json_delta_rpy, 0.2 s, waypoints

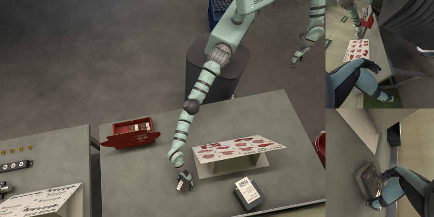R 200 -883 825, 1 -56 -83, 100 3 0, 58, tips 13 6 105, 18 76 106, 3 76 105. L 460 127 943, 32 -13 -94, 39 92 0, 66, tips 12 0 105, 18 -78 106, 3 -79 105. Base. Camera 264 -995 2096, -30 32 -90, 84 53 -9

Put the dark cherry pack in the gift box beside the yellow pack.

{"right": {"position": {"x": 0.2, "y": 0.8, "z": 2.7}, "grip": 0.52, "thumb": {"thumb_x": 0.0, "thumb_y": 10.9, "thumb_z": -0.1}, "index": {"index_x": 0.0, "index_y": -5.6, "index_z": 0.1}, "middle": {"middle_x": 0.0, "middle_y": -5.0, "middle_z": -1.0}}, "left": {"position": {"x": 0.1, "y": 0.1, "z": -0.1}, "rotation": {"roll": 0.0, "pitch": -0.1, "yaw": 0.0}, "grip": 0.83, "thumb": {"thumb_x": -0.1, "thumb_y": 0.7, "thumb_z": -0.1}, "index": {"index_x": -0.1, "index_y": 0.0, "index_z": 0.0}, "middle": {"middle_x": 0.0, "middle_y": -0.2, "middle_z": 0.4}}, "base": {"forward": 0.1, "left": 0.1, "turn_left": 0.0}}
